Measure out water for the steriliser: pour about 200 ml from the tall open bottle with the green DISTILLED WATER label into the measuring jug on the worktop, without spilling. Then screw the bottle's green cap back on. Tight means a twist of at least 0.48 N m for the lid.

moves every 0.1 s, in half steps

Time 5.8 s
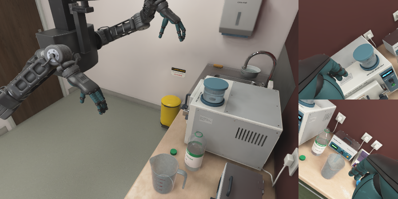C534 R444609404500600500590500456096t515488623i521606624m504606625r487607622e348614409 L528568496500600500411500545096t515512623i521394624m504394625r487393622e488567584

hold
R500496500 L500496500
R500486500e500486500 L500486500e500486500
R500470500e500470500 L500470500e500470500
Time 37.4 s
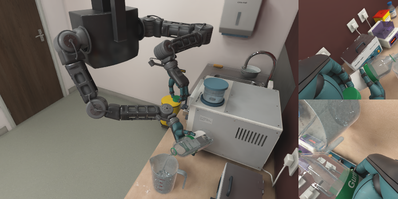C534 R551660399560467428504592462074t515503626i520595627m504589625r487590622e436639439 L532619431500600500431500573027t515474624i524431625m507432624r490457556e576570518

R499510498490500516500
hold
hold
hold
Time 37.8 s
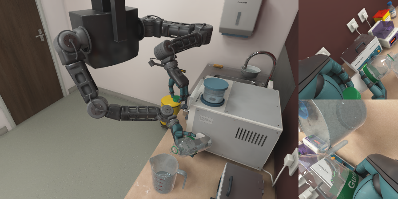C534 R551661399563468429497590457074t513503626i521595627m504590625r487590622e437639439 L532619431500600500431500573027t515474624i524431625m507432624r490457556e576570518

hold
hold
hold
R502498499500500500500
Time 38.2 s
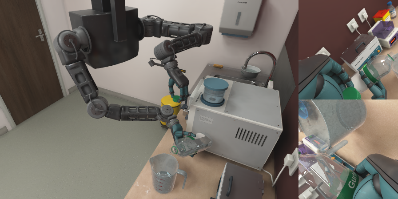C534 R551661399563468429497590457074t513503626i521595627m504590625r487590622e437639439 L532619431500600500431500573027t515474624i524431625m507432624r490457556e576570518

hold
hold
hold
hold
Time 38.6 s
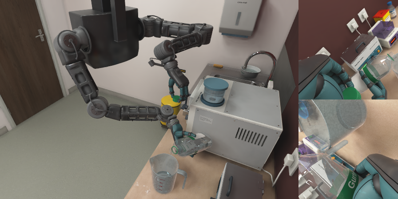C534 R551661399563468429497590457074t513503626i521595627m504590625r487590622e437639439 L532619431500600500431500573027t515474624i524431625m507432624r490457556e576570518

hold
hold
hold
hold
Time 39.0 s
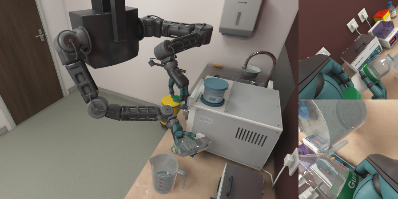C534 R551661399563468429497590457074t513503626i521595627m504590625r487590622e437639439 L532619431500600500431500573027t515474624i524431625m507432624r490457556e576570518

hold
hold
hold
R503492500505500490500
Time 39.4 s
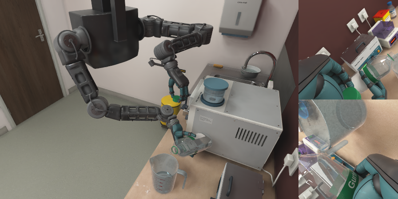C534 R551661399563468429497590457074t513503626i521595627m504590625r487590622e437639439 L532619431500600500431500573027t515474624i524431625m507432624r490457556e576570518

R503486500511500482500
R504480502516500476500
R503480500517500474500
R503480500516500476500 Lt504470489m499512496
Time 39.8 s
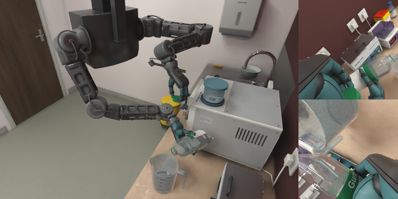C534 R551659399559467426508593464074t514503626i521595627m504590625r487590622e435640440 L532619431500600500431500573027t515474624i524431625m507432624r490457556e576570518

R500484497513500481500
R500490497508500488500
R500494497505500493500
hold
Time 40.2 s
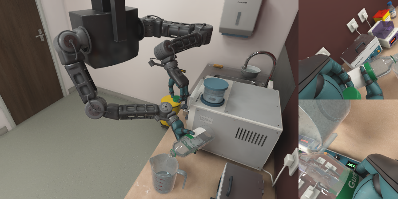C534 R551656399555466424520594472074t515503626i520595627m504589625r487590622e434640440 L532619431500600500431500573027t516474624i524431625m507432624r490457556e576570518

hold
hold
hold
hold
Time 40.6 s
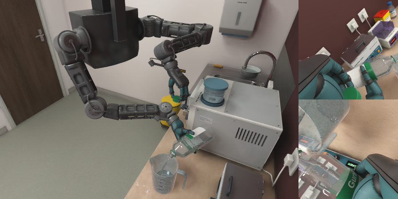C534 R551656399555466424520594473074t516503626i520595627m504589625r487590622e434640440 L532619431500600500431500573027t516474624i524431625m507432624r490457556e576570518

R500498500498500501500
R500502500495500507500e505496493
R502508499491500514500
R502512499486500520500
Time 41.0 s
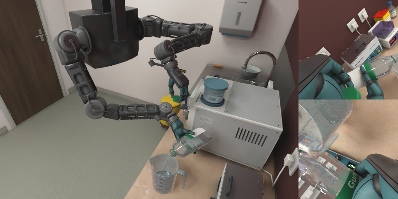C534 R551657399556466425516594469074t516503626i520595627m504589625r487590622e434640439 L532619431500600500431500573027t516474624i524431625m507432624r490457556e576570518

R500514500486500523500
R499516498485500526500
R497514497486500523500
R499508498489500515500
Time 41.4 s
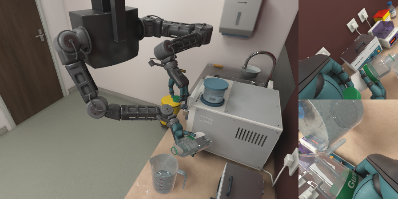C534 R551660399562468428501592460074t515503626i521595627m504589625r487590622e436639440 L532619431500600500431500573027t516474624i524431625m507432624r490457556e576570518

hold
R502498499
hold
hold
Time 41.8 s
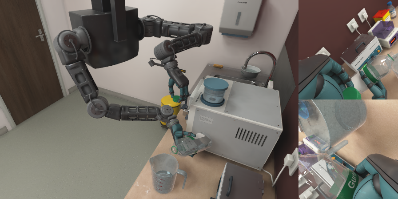C534 R550661399563468429497590457074t514503626i521595627m504589625r487590622e437639440 L532619431500600500431500573027t516474624i524431625m507432624r490457556e576570518

hold
hold
hold
hold
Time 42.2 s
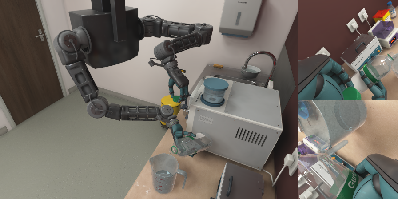C534 R550661399563468429497590457074t514503626i521595627m504589625r487590622e437639440 L532619431500600500431500573027t516474624i524431625m507432624r490457556e576570518

hold
hold
hold
hold
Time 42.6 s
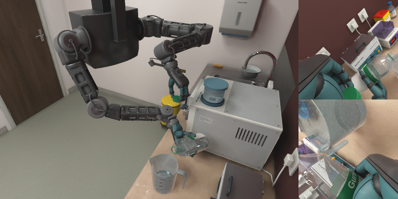C534 R550661399563468429497590457074t514503626i521595627m504589625r487590622e437639440 L532619431500600500431500573027t516474624i524431625m507432624r490457556e576570518

Lt502470489
hold
hold
hold
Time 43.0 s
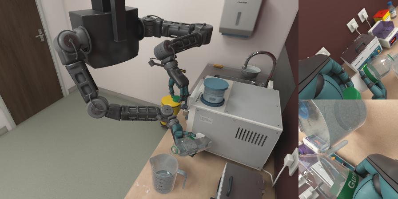C534 R550661399563468429497590457074t514503626i521595627m504589625r487590622e437639440 L532619431500600500431500573027t515474624i524431625m507431624r490457556e576570518

hold
R502500499494498508500 L505500493500488500500
R503502497488496516500e505494490 L508500485500476500500
R503504495480494523500 L511500480500468500500
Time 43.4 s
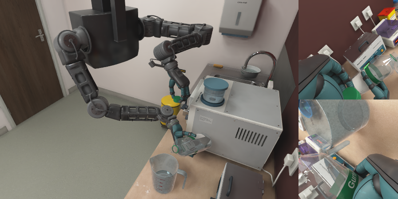C534 R551662399566469431493588453074t513503626i521595627m504589625r487590622e437639439 L533619430500600500426500567027t515474624i524431625m507431624r490457556e575570516

R503506495477494525500 L513498478500464500500
R503506497477494528500 L513500478500460500500
R504506499477494528500 L513500478500460500500
R505504496477494528500e505494488 L512500477500462500500e477494459
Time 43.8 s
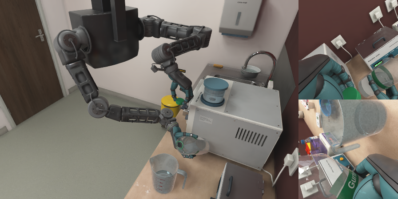C534 R552663399574471440479576438074t513503625i521595627m504589625r487590622e438637438 L535619425499600500410499545027t515474624i524431625m507431624r490457556e571571508

R505506496477494528500 L513498478499462498500e477472459
R505504496477494528500e502496493 L513498478500460497500e476456460
R503504497476492527500 L514498477502460499500e472452458
R504506499477492525500 L514500477500460500500e471450464
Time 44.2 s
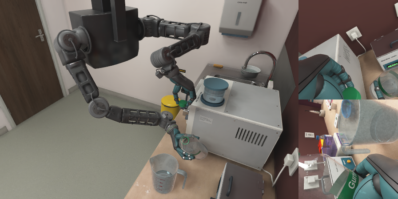C534 R553665398581477447469560427074t513503625i521595627m504589625r487590622e439636436 L537619422500600500402500521027t515474624i524431625m507431624r490457556e566564499

R505506496477494528500e505492488 L514500477500460500500e468452464
R506506498477494528500 L513498478500462500500e466458464
R506506498477494528500t505531498r500495500 L513496475500462500500e466474464
R503514497477494528500 L514500477500460500500e470496468
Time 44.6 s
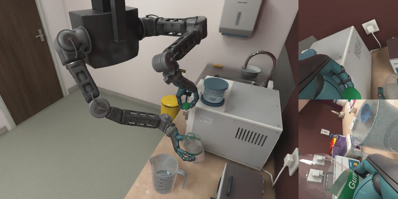C534 R554667398588487455462537415074t513503625i520595627m504589625r487590622e440635434 L540619416500600500401500490027t515474624i524431625m507431624r490457556e559556492

R503516500477494528500 L513500478500460500500e470504468
R506518498476494527500 L513500478500462500500e467498468
R506518498476492527500 L514502477499462498500e464494468
R506522498480494526500 L517508474499462498500e461506465
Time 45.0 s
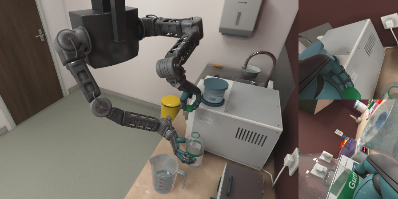C534 R555671398591496460461516409074t513503625i520595627m504589625r487590622e441634433 L543619412500600500406500465027t515474624i524431625m507431624r490457556e552556485

R503528497483494523500 L520520472500464500500
R503534500489496515500 L529552469500474500500
R501534502494498508500e523494514 L536574468e473574476
R501522502e522492510 L533574474e481578485
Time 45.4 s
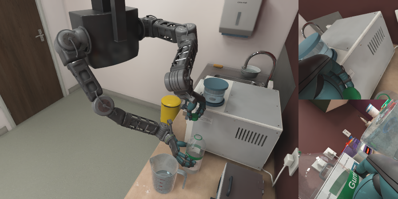C534 R555679398593504463463500407074t514503626i520595627m504589625r487590622e445633436 L549628405500600500416500445027t515474624i524431625m507431624r490457556e545565479

Re510494502 L524556482499500498500e484560490
L512530489499500498500
Rt500532497
hold
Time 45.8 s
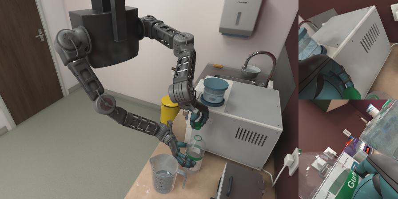C534 R555679398593504463463500407074t517503626i521594627m504588625r487589622e446632436 L552636403500600500416500445027t515474624i524431625m507431624r490457556e542573477

hold
Rt498532497i500487501r500498500 L507510483
L509520468
L506526471
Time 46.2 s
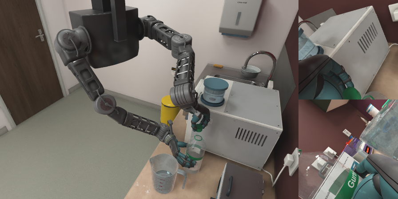C534 R556679399593504463463500407072t517503625i521592628m504588625r487589622e446633436 L553638400500600500416500445027t515474624i524431625m507431624r490457556e538574475

Rt497532497i500491501r500496500 L502522485
L503514495
hold
hold
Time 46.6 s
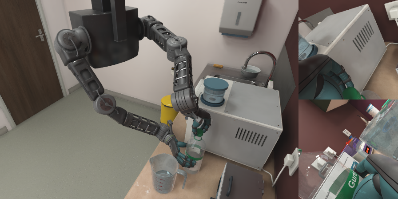C534 R556679399593504463463500407072t516503625i521592628m504589625r487589622e446633436 L554641398500600500416500445027t515474624i524431625m507431624r490457556e534576473

Rt496531497i500490501r501495500
hold
L500502500
L499504498
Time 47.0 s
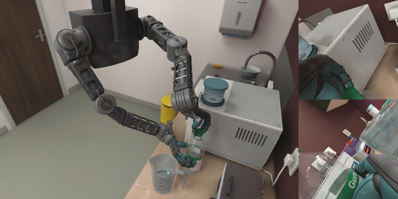C534 R555679399593504463463500407072t515503625i521591628m504589625r488589622e446633436 L553641398500600500416500445027t515474624i524431625m507431624r490457556e534576473

L497506500
L497506500
hold
L501504502t504470489i497517495m499513495
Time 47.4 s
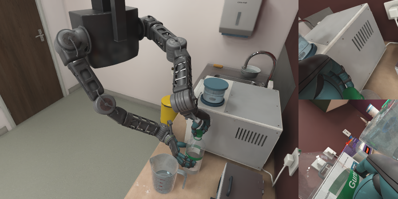C534 R555679398593504463463500407072t515503625i521591628m504589625r488589622e446633436 L553642398500600500416500445027t515474624i524431625m507431624r490457556e534577473

L501504502
L500506500
L500506500
L500506500
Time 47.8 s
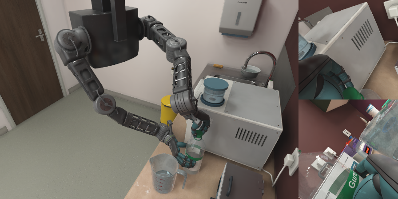C534 R555679398593504463463500407072t515503625i521591628m504589625r488589622e446633436 L553643398500600500416500445027t516474624i523431625m506432624r490457556e533578473

L503504500
L502504499
L500504500
L500504500
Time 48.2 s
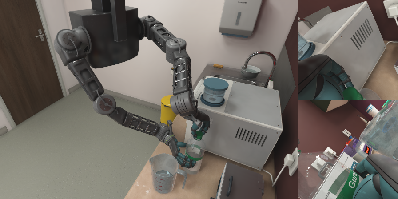C534 R555679398593504463463500407072t515503625i521591628m504589625r488589622e446633436 L553644398500600500416500445027t516474624i523431625m506432624r490457556e533578473

L500504500
Rt496532497i500492501r500495500 L500504500t502470489i498517495
hold
hold
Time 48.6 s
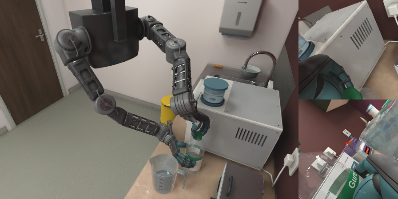C534 R555679398593504463463500407072t515503625i521592628m504589625r488590622e446633436 L553645398500600500416500445027t516474624i523431625m506432624r490457556e533579473

hold
hold
L500502500
L500504500t501470489
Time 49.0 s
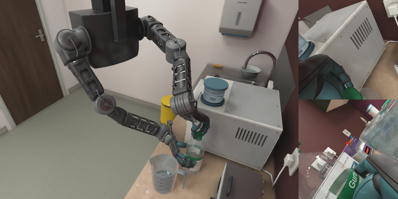C534 R555679398593504463463500407072t514503625i521592628m504589625r488590622e446633436 L553645398500600500416500445027t516474624i523431625m506432624r490457556e533579473

L500506500
hold
hold
hold
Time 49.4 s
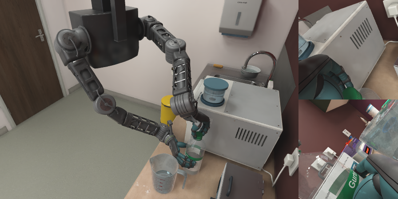C534 R555679398593504463463500407072t514503625i521592628m504589625r488590622e446633436 L553645397500600500416500445027t516474624i523431625m506432624r490457556e532579473

hold
L500508503501522502500e533506516
L500508503501548502500e564514534
L501506504500574500500e590512554
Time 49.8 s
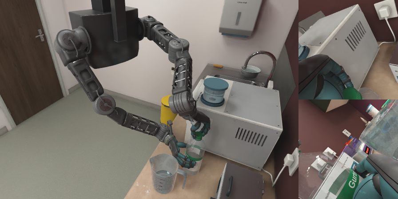C534 R555679398593504463463500407072t514503625i521592628m504589625r488590622e445633435 L553645397500600500411500454027t516474624i523431625m506432624r490457556e539580476

L500506503500592500500t500471489m500512496
L500506503500604500500
L500506503501606502500e582478569
L500506503501606502500
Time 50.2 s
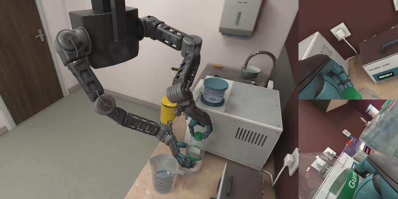C534 R555679398593504463463500407072t514503625i521592628m504589625r488590622e445633435 L553645397500600500403500526027t514474624i523431625m506432624r490457556e557578489

L501508504501604502500
L501508504500604500500e555492572
L498508504500604500500e544490563
L500508503500596500500e531494547
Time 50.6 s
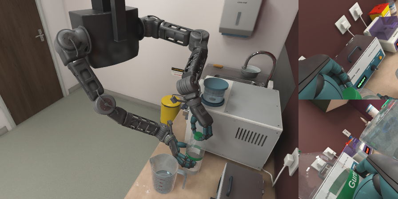C534 R555679398593504463463500407072t514503625i521592628m504589625r488590621e445633435 L553645397501600500445500584027t514474624i523431625m506432624r490457556e568575503

L500506503501588502500e522496537
L501506504500580503500
L503506503498574501500
L501506502500568500500
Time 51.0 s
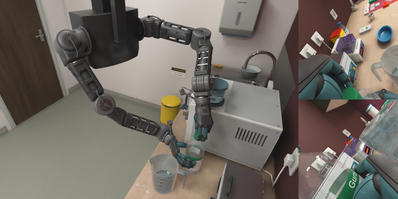C534 R555679398593504463463500407072t514503625i521592628m504589625r488590622e445633435 L554645398500600500500500600027t514474624i523431625m506432624r490457556e571575508

L501508502500566500500
L500508500501564502500
L500508503501552502500
L498508501500530500500t503471489i499516495
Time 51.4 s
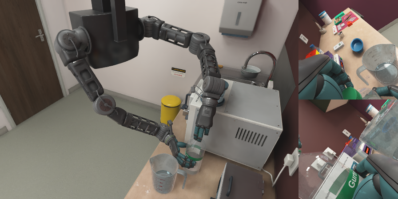C534 R555679398593504463463500407072t514503625i521592628m504589625r488590622e445633435 L554645397500600500541500591027t514474624i523431625m506432624r490457556e569581507

hold
L500506503
hold
L500500500500500500500
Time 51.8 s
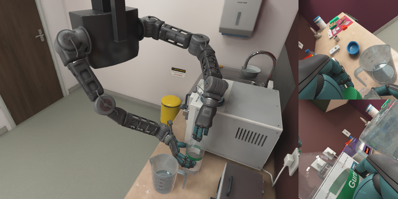C534 R555679398593504463463500407072t514503625i521592628m504589625r488590622e445633435 L554645398500600499545501589027t514474624i524432625m506432624r490457556e569582507

hold
hold
hold
hold
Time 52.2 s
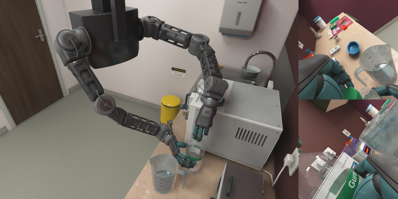C534 R555679398593504463463500407072t514503625i521592628m504589625r488590622e445633435 L554645397500600499545501589027t514474624i524432625m506432624r490457556e569582507

L498504501t501485496i499508498m500507498
L498506501503498500500t500499500i500501500m500501500
L500506503503496500500t500502500i500498500m500498500
L501506502502494499500t500503500i500496500m500495500
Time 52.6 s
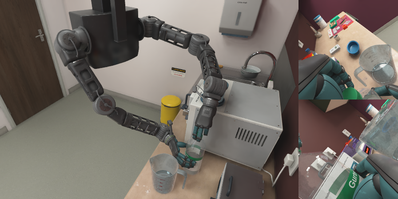C534 R555679398593504463463500407072t514503625i521592628m504589625r488590622e445633435 L554645397500600500544500590030t514476624i524431625m506431625r490457556e569582507

L500506503500486500500t500509499i500490500m500490500r500501502
L500502500500476500500t501510500i500489500m500491500r500502506
L500500500500458500500t501506500i500495500m500496500r500503507
L500500500500444500500i500501501r500502506
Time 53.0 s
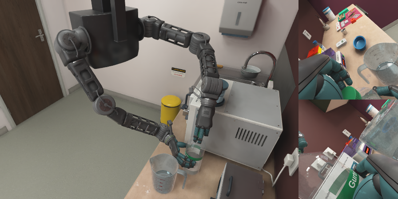C534 R555679398593504463463500407072t514503625i521592628m504589625r488590622e445633435 L554646398500600500527500596049t515485624i524420625m506421625r490459561e570579508

L498500501500436500500m500501501r500501504e505492506
L498498501500430500500t500499500r500500503
L500500500500424500500
L502498499500422500500
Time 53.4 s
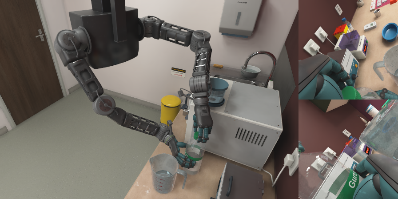C534 R555679398593504463463500407072t514503625i521592628m504589625r488590622e445633435 L554646398500600501479500598046t515484624i524423626m506422626r490460566e570578508

L499500498500412500500
L497500500500400500500
L499500498499394498500
L502500499499392498500e444512430
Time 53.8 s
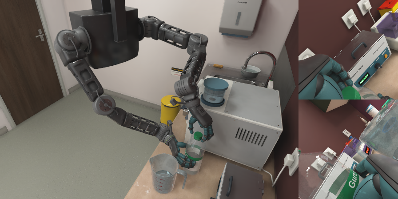C534 R555679398593504463463500407072t514503625i521592628m504589625r488590622e445633435 L553646398500600500423500563046t515484624i524423626m506422626r490460566e564581499

L500500500500392500500
L497498500500392500500
L497500500503392500500
L498502501503396500500
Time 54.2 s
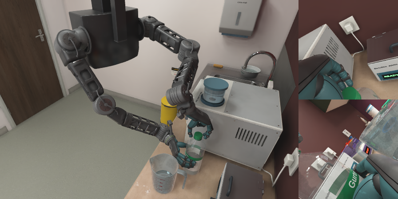C534 R555679398593504463463500407072t514503625i522592628m504589625r488590622e445633435 L554646397500600499400500492046t515484624i524423626m506422626r490460566e549584484

L498502501502412499500
L498502501502432499500
L498500501500462500500
hold
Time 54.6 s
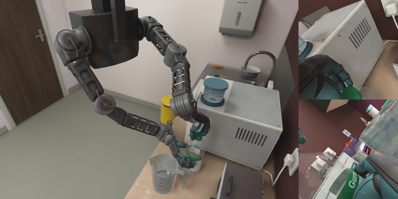C534 R555679398593504463463500407072t514503625i521592628m504589625r488590622e445633435 L553646397500600500416500446046t515484624i524423626m506422626r490460566e532585474

hold
hold
L499500496t500496501i500506500m500506500
Rt498531497 L501498492
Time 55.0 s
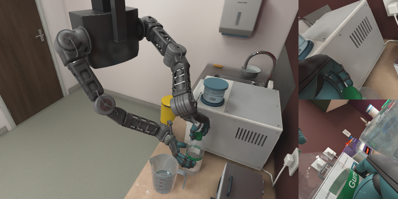C534 R555679398593504463463500407072t514503625i522592628m504589625r488590621e445633435 L553646397500600500416500445046t515484624i524423626m506422626r490460566e532585474

L499496493t500496500i500507499m500506499
L499498496t500495500i500507500m500506500
Lt500495500i500506500m500501500
L500500500500504500500t500496500i500501500
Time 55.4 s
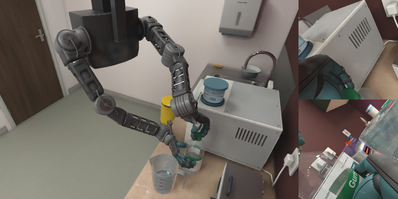C534 R555679398593504463463500407072t515504625i521593627m504590625r488590622e445633435 L553646396500600500416500445032t515477625i524432626m506429626r490460566e529584473

L499500498500522500500t500495500e538496520
L500502500500544500500t500494499i499499499
L500500500500568500500
L498502501501586502500t500494498i499506499m500505498
